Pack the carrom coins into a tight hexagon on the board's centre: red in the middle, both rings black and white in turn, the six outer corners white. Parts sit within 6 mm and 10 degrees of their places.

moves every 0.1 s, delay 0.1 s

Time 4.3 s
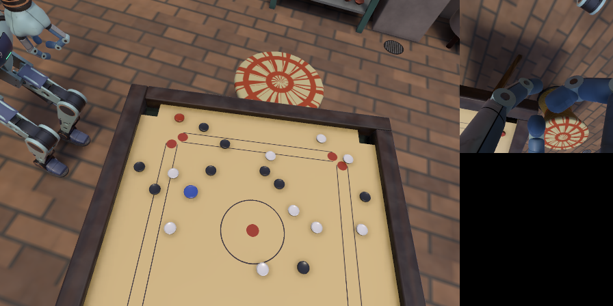C560 R387661413500600501534500594010t500500647i517509609m484510608e333539443

R501525500e504522499
R500522500e502521500
R500518500e500520501
R500519500e500520501
R500519500e500520501
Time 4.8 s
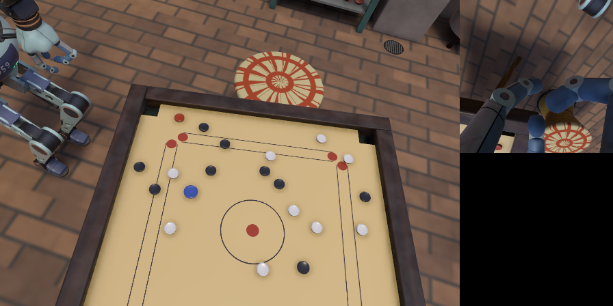C560 R388672412500600500534500594010t500500647i517509609m484510608e334548442

R500518500e499520502
R499516500e497520503
R499512500e495518504
hold
hold
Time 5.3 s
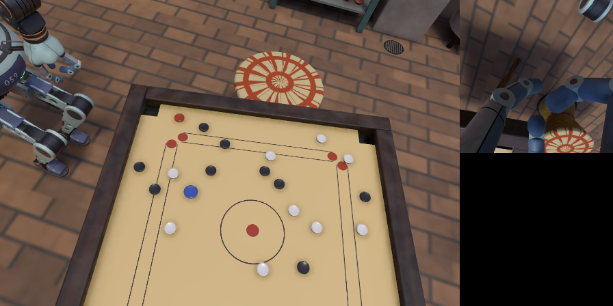C560 R387681412500600500534500594010t500500647i517509609m484510608e332559444

R500500500
hold
hold
hold
B501499501
B502497502
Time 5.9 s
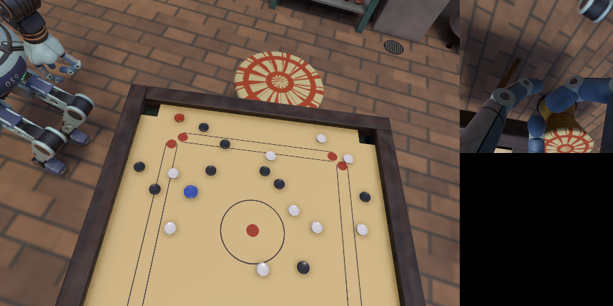C560 R387681412500600500534500594010t500500647i517509609m484510608e332559444

B504494503
B506491504
B508489505
B509487507
B511485508
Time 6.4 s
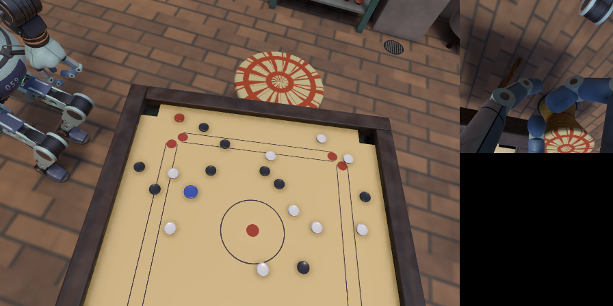C560 R390681408500600500533500595010t500500647i517509609m484510608e334559438

B513483509
B514481510
B515478512
B517476513
B518475513
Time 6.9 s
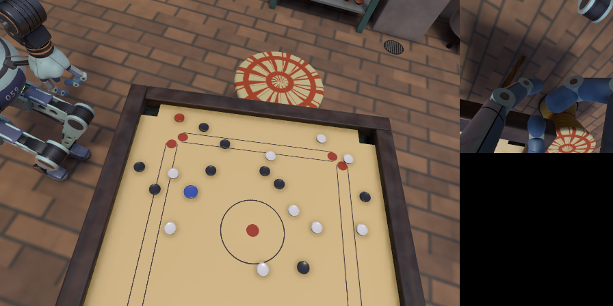C560 R395681398500600500529500596010t500500647i517509609m484510608e338559426

B520473514
B521471515
B522470516
B523468517
B524467518
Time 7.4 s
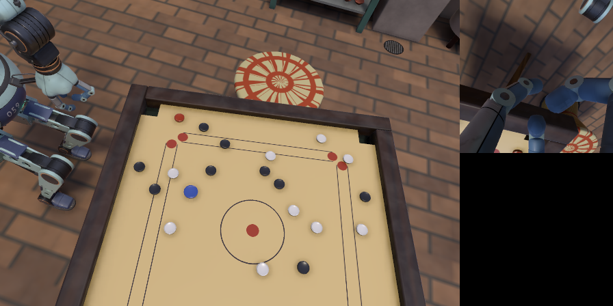C560 R403681386500600500524500597010t500500647i517509609m484510608e344559413

B526465519
B526464519
B527463519
B527463519
B528462521
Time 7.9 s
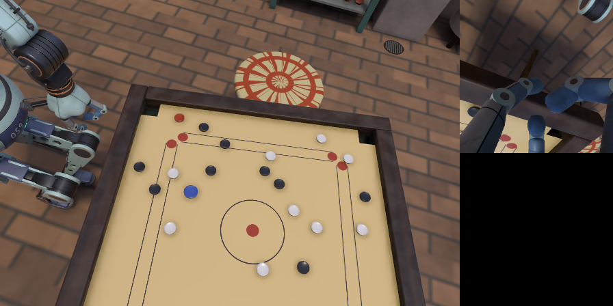C560 R414681370500600500517500599010t500500647i517509609m484510608e353559393

B529461521
B530460521
B529460521
B529460522
B529461521
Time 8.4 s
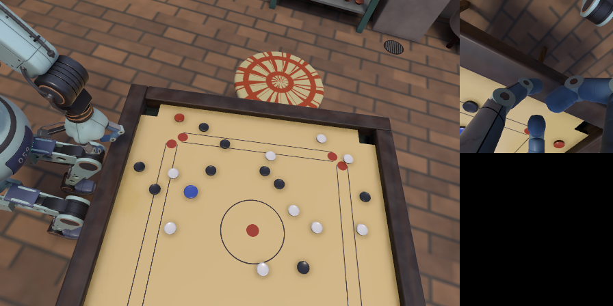C560 R430681351500600500508500600010t500500647i517509609m484510608e369559367

B530460521
B529461520
B528461521
B528461521
B528462520
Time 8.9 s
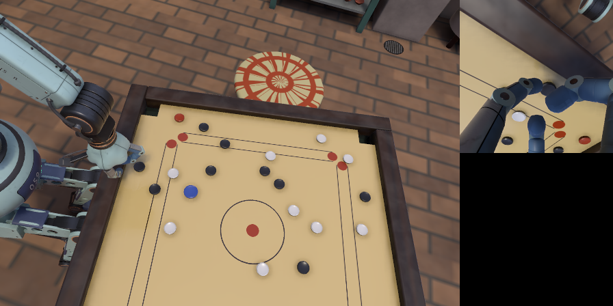C560 R444681337500600500501500600010t500500647i517509609m484510608e380559350

B527463519
B526464519
B526465519
B525466518
B524468517
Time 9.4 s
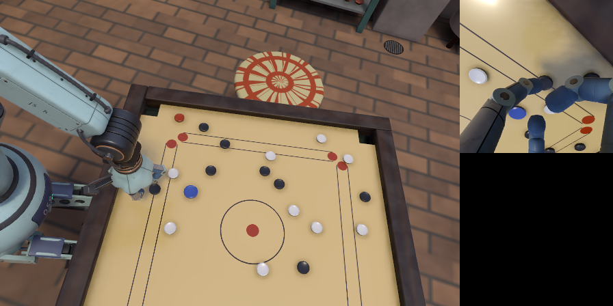C560 R461681323500600500493500600010t500500647i517509609m484510608e398559329

B523469517
B521471516
B519472514
B518474513
B518476513
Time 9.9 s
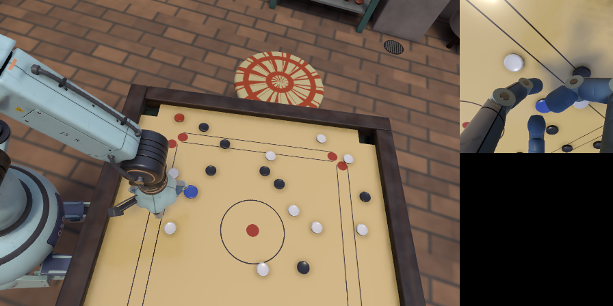C560 R473681314500600500488500599010t500500647i517509609m484510608e408559318

B516478512
B515480511
B513482509
B511484508
B509487507
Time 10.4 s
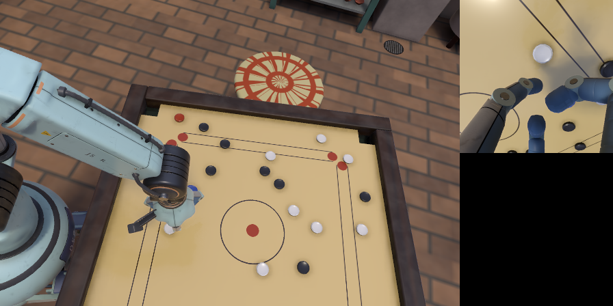C560 R483681307500600500483500599010t500500647i517509609m484510608e419559307

B508489506
B506491505
B505493504
B503496502
hold
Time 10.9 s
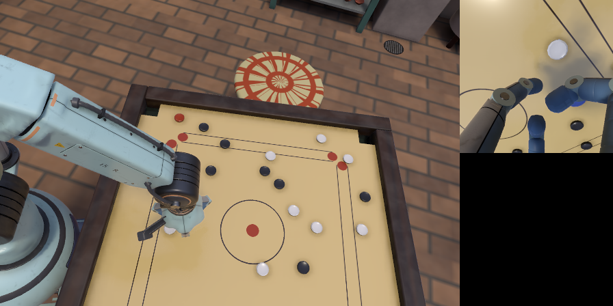C560 R487681305500600501482499598010t500500647i517509609m484510608e423559304

hold
hold
hold
R500500505499498500500
R499500510497495500500
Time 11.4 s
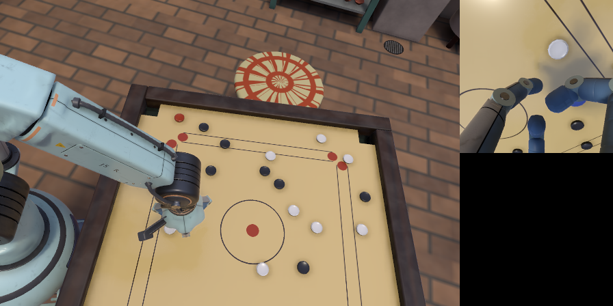C560 R487681305500600500481500598010t500500647i517509609m484510608e423559304

R498500518495490499500
R497500525493486498500
R496500528492485497500
R496500529492485496500
R496501530492484496500
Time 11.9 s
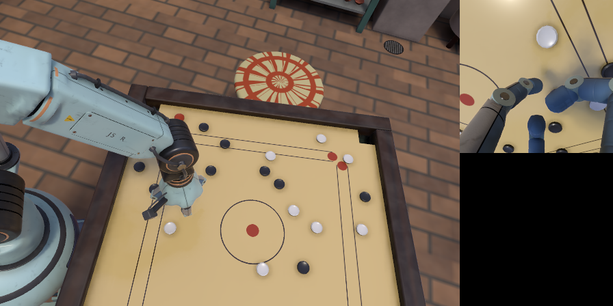C560 R485681316505599489461512591010t500500647i517509609m484510608e422559305

R496501529493484496500
R496501529493485496500
R496501529493485495500
R496502528494484495500
R495502528494484495500
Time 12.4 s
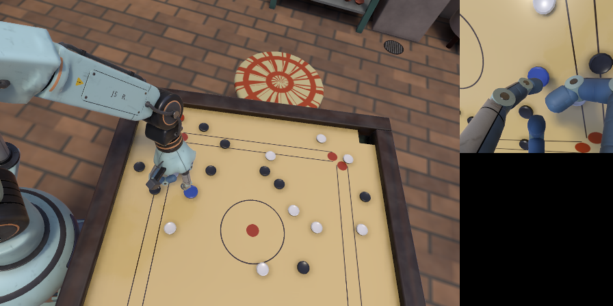C560 R483682333520595477436530571010t500500647i517509609m484510608e424560308

R495502528494485494500
R495502528495485493500
R495502528496485493500
R496502528496484493500
R496503528496484493500
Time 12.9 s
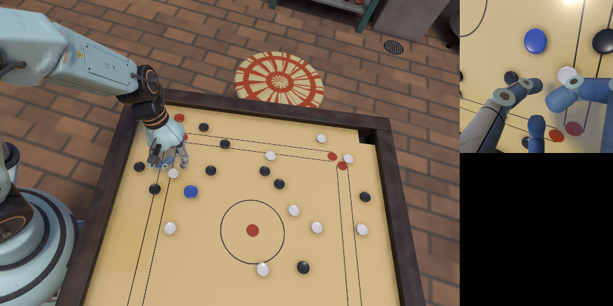C560 R481683348538589476424545546010t500500647i517509609m484510608e426561315

R495504528496484493500
R495503527496484492500
R495503526497484492500
R495504526498485492500
R496504527499484492500
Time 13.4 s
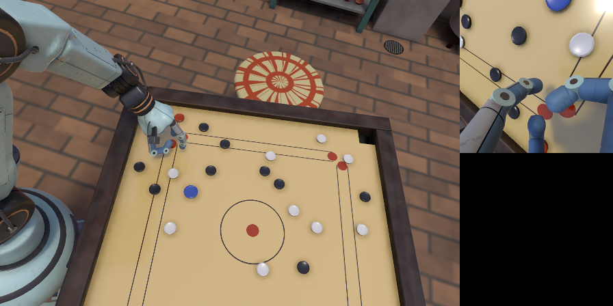C560 R479684363557581485422559520010t500500647i517509609m484510608e428564323

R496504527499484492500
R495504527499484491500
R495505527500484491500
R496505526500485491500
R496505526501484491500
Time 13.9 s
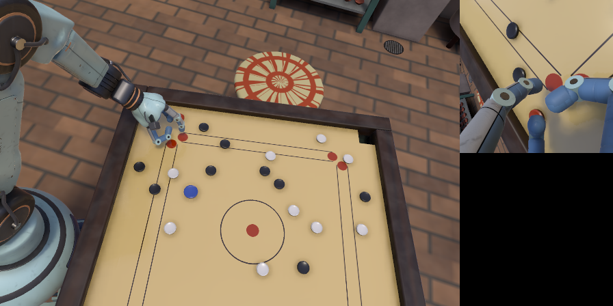C560 R477686379571570502430571496010t500500647i517509609m484510608e428567333

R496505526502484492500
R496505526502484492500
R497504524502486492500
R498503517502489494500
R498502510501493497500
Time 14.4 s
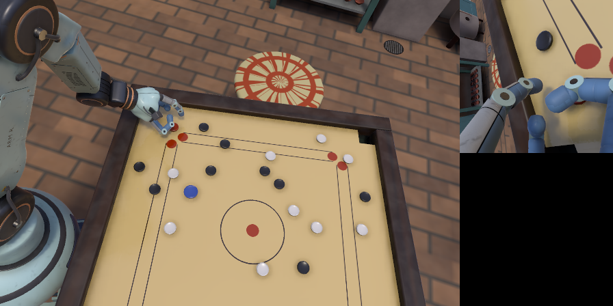C560 R475688391577560523443580483010t500500647i517509609m484510608e429571340

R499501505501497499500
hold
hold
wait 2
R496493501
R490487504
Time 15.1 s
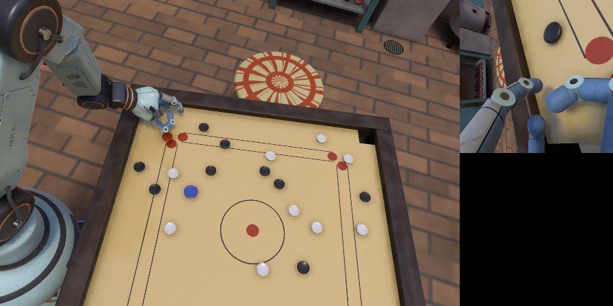C560 R475688393577558527445581481010t500500647i517509609m484510608e429572341

R483485508
R480488511
R483493509
R489497506
R495499503
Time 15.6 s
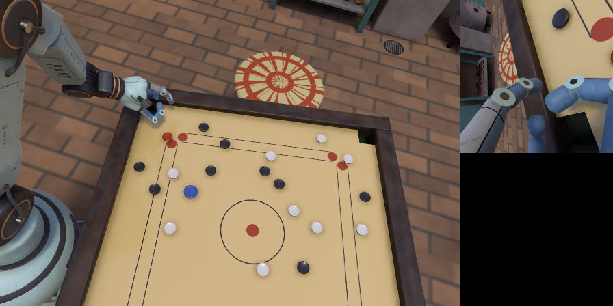C560 R466682397577558526445581481010t500500647i517509609m484510608e424569340

R498500501
hold
hold
R501501494500503499500
R501502486500506499500
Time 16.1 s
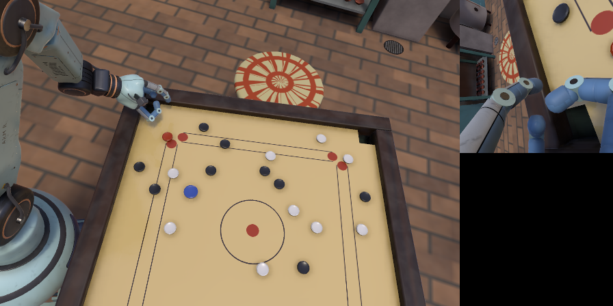C560 R465682397577558526445581481010t500500647i517509609m484510608e424569340

R502504476500511500500
R502506468500515500500
R503510465500517499500
R503512466500516499500
R502510474499512499500
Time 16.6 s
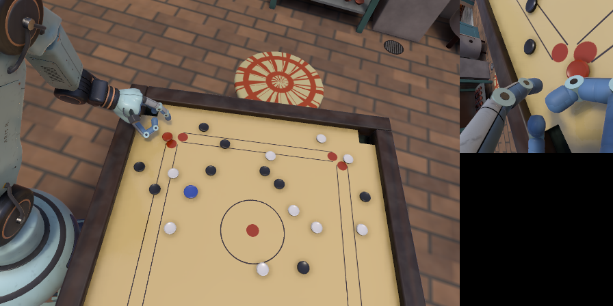C560 R467686382582557507443582495010t500500647i517509609m484510608e424570342

R501507484499508500500
R500504493
R500501498
hold
hold
R499511499
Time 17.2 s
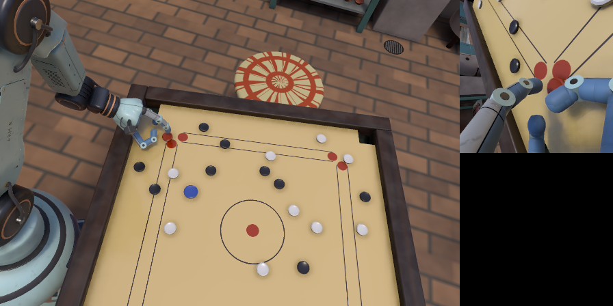C560 R467688375582557499443582500010t500500647i517509609m484510608e425572344

R498521498
R498518499
R500510500500501500500
R506504500501502500500
R514502501500503500500
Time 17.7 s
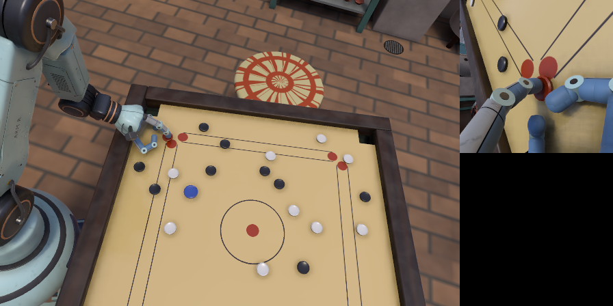C560 R467695375582557498443582501011t500499647i517509609m484510608e427577351

R527501500500506501500
R537501497500508501500t500502499
R543501492500509500500t500503499
R545501487500510500500
R545501480500511500500
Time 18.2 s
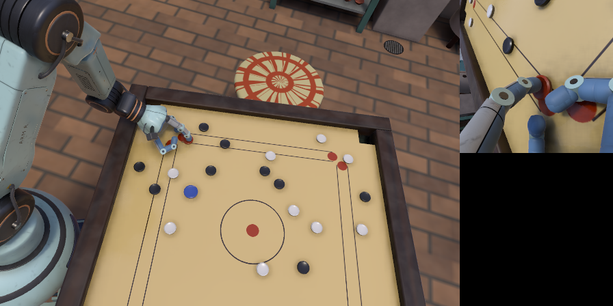C560 R484695373581557487444582509011t500498648i517509609m484510608e434579348

R545501473500512501500t500504498
R543501467501512504500
R541500462502512505500t500504498
R538501458502512504500
R534501457500512501500t500505498
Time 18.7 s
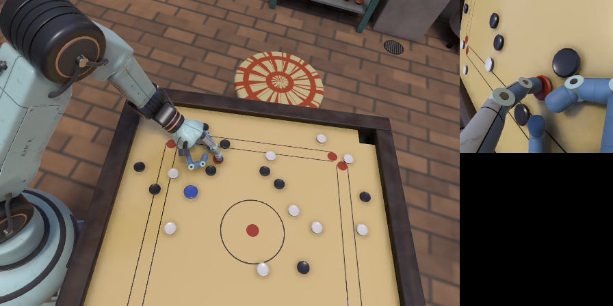C560 R507695356573562471443579523010t500499647i517509609m484510608e443579339

R530502455499513498500
R527503453498513496500t500504498
R526503450497513496500
R524502449498512498500t500504497
R520502451499512499500
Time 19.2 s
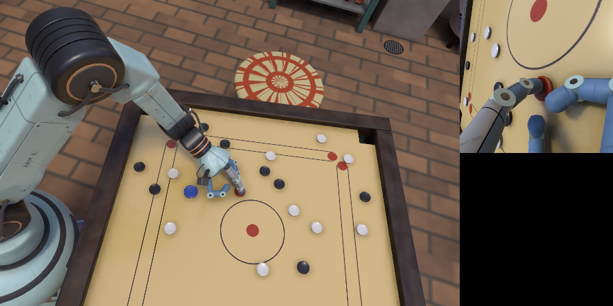C560 R523695329566557452454582534010t500500647i517509609m484510608e453582330

R517502452500511500500
R512502460500509500500
R508501468500508500500
R505501477t500503499
R502502486500503501500
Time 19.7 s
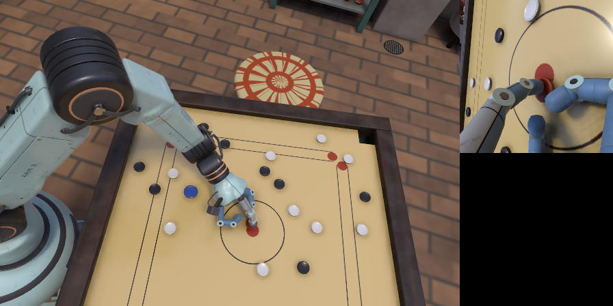C560 R529695309559557443460582541010t500501646i517509609m484510608e457582323

R500502493
Rt500502499
hold
hold
R503501500
R505501500
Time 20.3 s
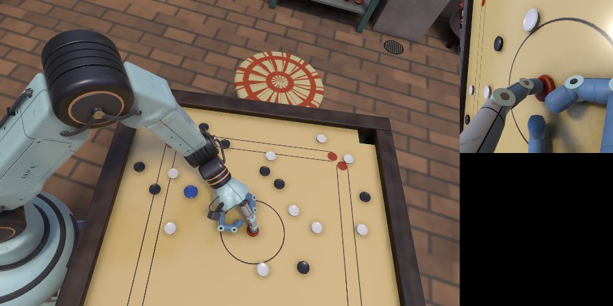C560 R529695308557558442460582541010t500500646i517509609m484510608e457583323

Rt500502499
R502501500500500500500
hold
hold
R498501499
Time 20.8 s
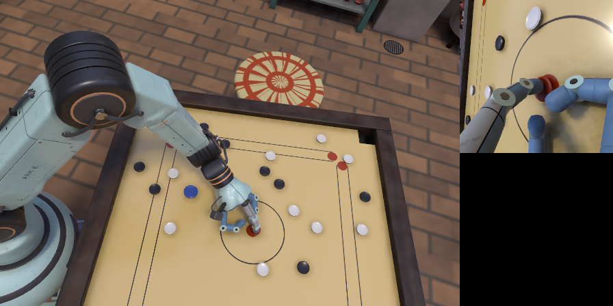C560 R530695308557557442460582541010t500500646i517509609m484510608e458583323

R497501499
R498501499
Rt500502500
R500495499
R499490500
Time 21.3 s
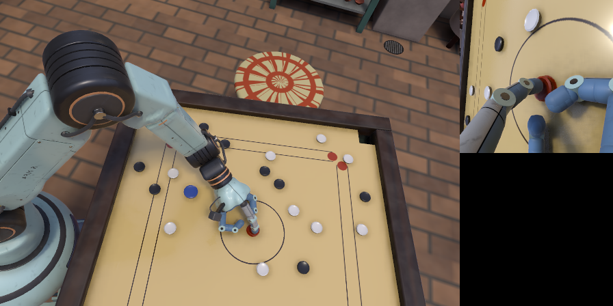C560 R529694307557557442460582541010t500501647i517509609m484510608e457582322

R493491503500502500500t500500499
R485494507500505500500t500498500
R473494512500510500500
R462493517501514500500
R457494520501516501500
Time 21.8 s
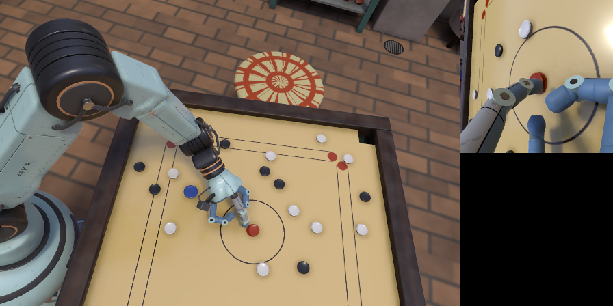C560 R518690312549558435466582547010t500500646i517509609m484510608e452579325

R456495520501516501500
R455496520501516501500
R454497520501517501500
R454499520501517501500
R454500519501517501500
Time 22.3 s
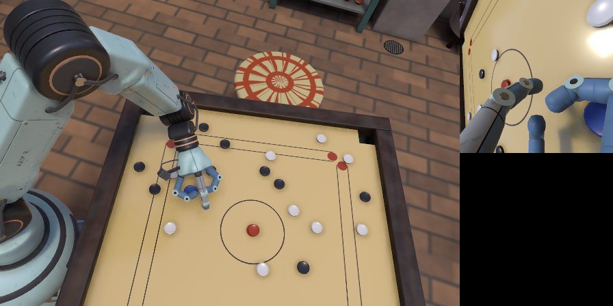C560 R493688322528560425481580556010t500500647i517509609m484510608e447577332

R454502519501517501500
R455503520502517501500
R457503519502516501500
R461503517501515501500
R470503513501512501500
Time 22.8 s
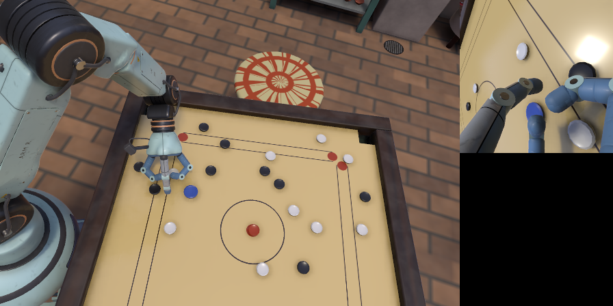C560 R469689332505562421497579561010t500500647i517509609m484510608e443578338

R481502508501508500500
R491501503500504500500
R497501501
hold
hold
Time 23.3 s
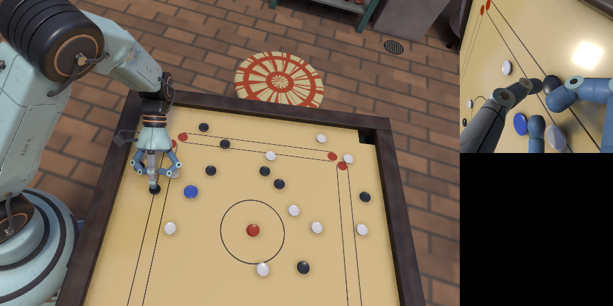C560 R463690334500562421501579562010t500500647i517509609m484510608e443579340

R500508500
R500515500
R501513500
R501508499
R505503496501499500500
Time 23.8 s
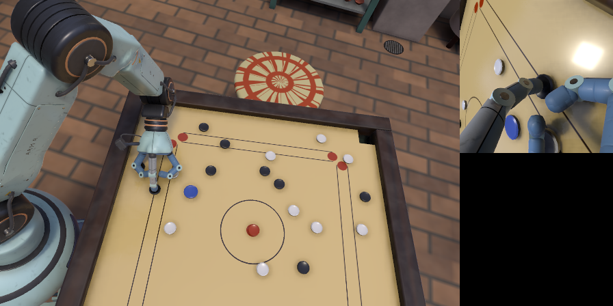C560 R463695334499561421501579561010t500500647i517509609m484510608e445581342

R511501491501497500500
R522500482501495500500
R533500474501492500500t500502499
R541500470501490500500
R546500471500490500500t500502499
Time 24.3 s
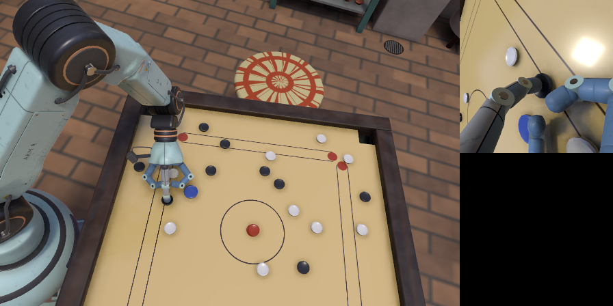C560 R477695324507563423494578563010t500499647i517509609m484510608e448580336

R548501472499490500500t500503499
R549501474497489499500
R550501475495489498500
R549501476495489498500
R548501477498489499500
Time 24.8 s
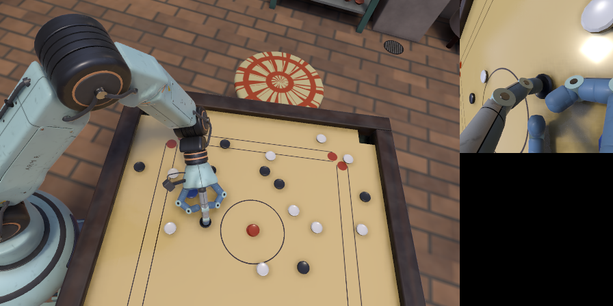C560 R501695311520559422485581557010t500500647i517509609m484510608e454583331

R546500479501490500500
R540500483503492501500
R531500486504493501500
R522500491503495500500
R513500495501497500500
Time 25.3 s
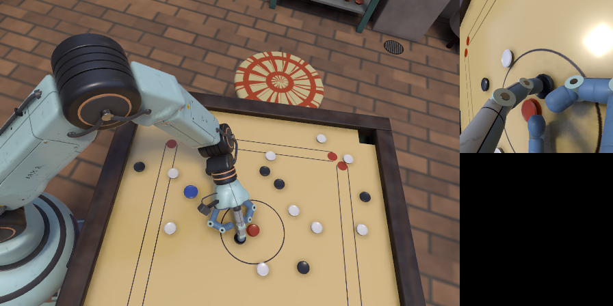C560 R522695302531562428476578557010t500500647i517509609m484510608e459585324

R506501498500498500500
R502501499
hold
hold
R500495500
R501490500
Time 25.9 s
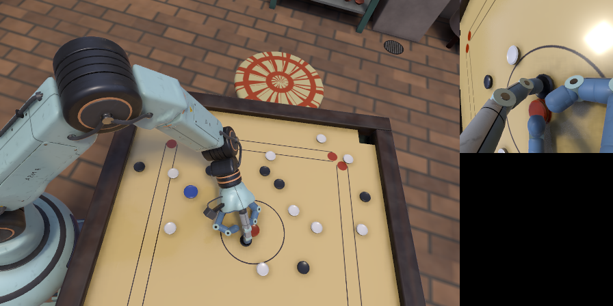C560 R525695301532562429475578557010t500500647i517509609m484510608e460585323

R506490501500499500500t500499500
R515493503500498500500
R529494505500496500500
R540492506500493500500
R547493507501492500500
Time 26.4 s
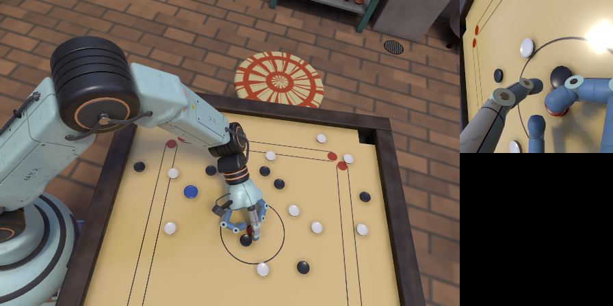C560 R532691302535562430472578556010t500500646i517509609m484510608e460585322

R549495508501492500500
R550498509500492500500
R549500508500491499500
R546502508501492499500
R543503507501493500500
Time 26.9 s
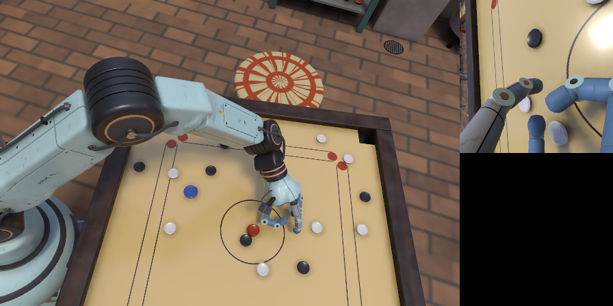C560 R558689307544563436464577552010t500500646i517509609m484510608e468594322

R532504505500494500500
R521503503500496499500
R510501502
hold
R500500501500499500500
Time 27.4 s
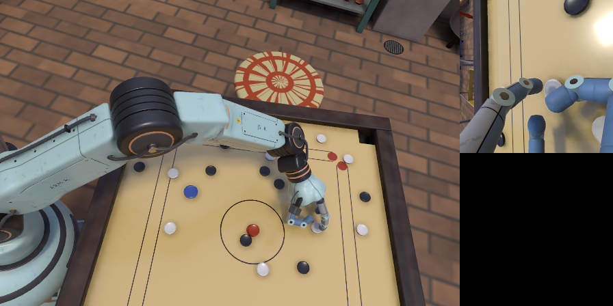C560 R573690309549564440460577550010t500500646i517509609m484510608e474603323

hold
hold
R500508500
R500515500
R500514500
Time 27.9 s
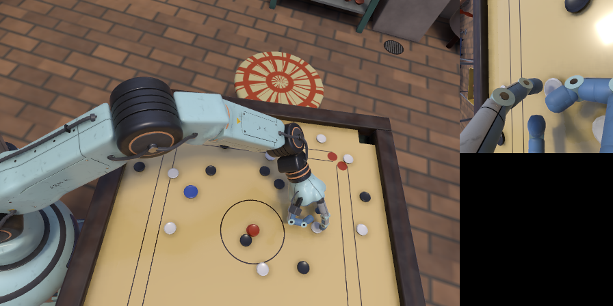C560 R573692310549564441460577549010t500500646i517509609m484510608e474604323

R499508500
R494503499500498500500
R487501497500497500500
R475500493500494500500
R464500490500491500500
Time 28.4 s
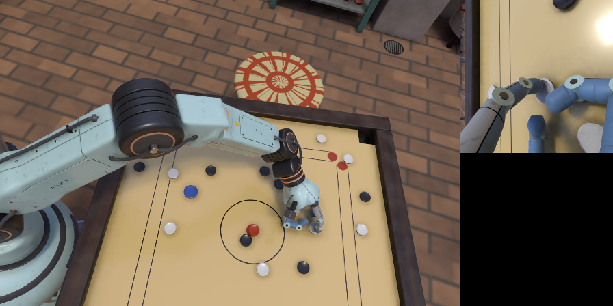C560 R570695309551563442459577548010t500499647i517509609m484510608e473602322

R456500487500489500500
R451500486500488501500t500501500
R451501487501488501500
R456501488501489501500t500501500
R464501490500491501500
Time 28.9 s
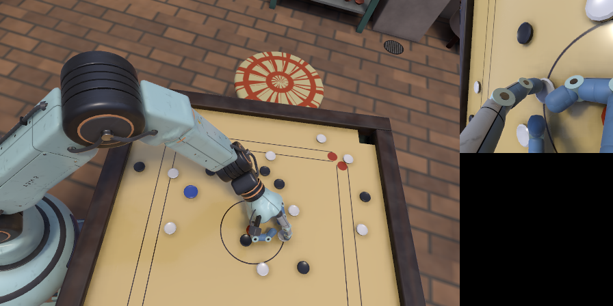C560 R545695302563564455449577538010t500500647i517509609m484510608e459582315

R472501492499494501500
R481501494500496500500
R489501497500497500500
R495500499t500502499
hold
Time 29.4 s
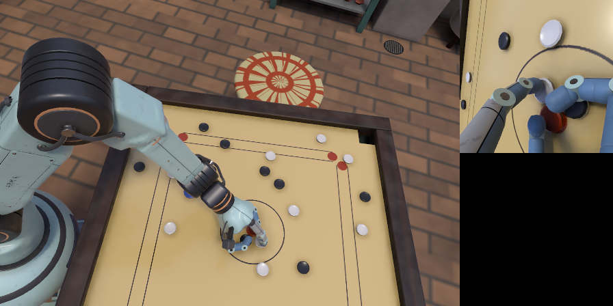C560 R534695299567563461446577533010t500499647i517509609m484510608e455577313

hold
hold
R500495500
R500491501
R501491507
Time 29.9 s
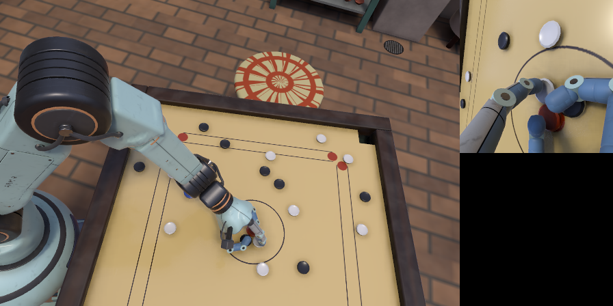C560 R534693299567563461446577533010t500501647i517509609m484510608e453576312

R503493517500499499500t500499500
R504493532499498499500
R504492544499498498500
R505493550499498498500
R505496552499497498500
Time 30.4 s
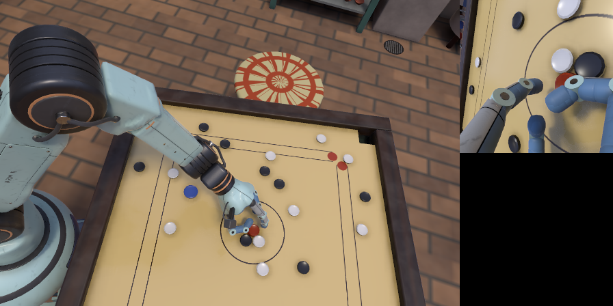C560 R535689315569562462446579531010t500500646i517509609m484510608e452577319

R506499553499497498500
R506501552499497498500
R505503549499497498500
R504504546499498498500
R503504535499498498500
